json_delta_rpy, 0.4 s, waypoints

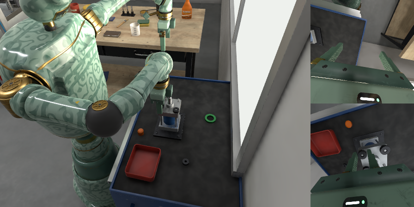R 425 -28 142, -1 0 -100, 0 100 0, 30. L 376 333 222, 0 0 -100, 0 100 0, 110. Base. Camera 575 -636 795, -19 68 -71, 97 22 -5

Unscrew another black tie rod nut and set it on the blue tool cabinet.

{"right": {"position": {"x": -0.4, "y": 0.4, "z": -0.3}, "rotation": {"roll": -0.1, "pitch": 0.0, "yaw": -57.0}}, "left": {"position": {"x": 0.1, "y": 0.2, "z": -0.1}}, "base": {"forward": 0.0, "left": 0.1, "turn_left": 0.0}}
